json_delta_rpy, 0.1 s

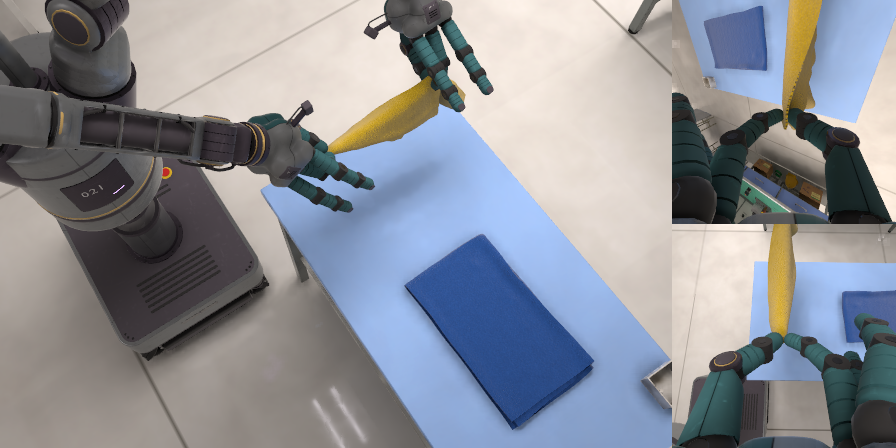R 463 478 1108, -1 62 -79, 100 2 0, 1, tips 0 -16 232, 37 127 231, 0 13 234, -37 128 230. L 452 782 1135, 49 1 -87, -87 0 -49, 2, tips 0 19 233, 37 -157 213, 0 -12 236, -37 -157 213. Camera 1093 176 2396, -34 17 -93, 54 84 -5

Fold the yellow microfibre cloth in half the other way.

{"left": {"grip": 0.00}}
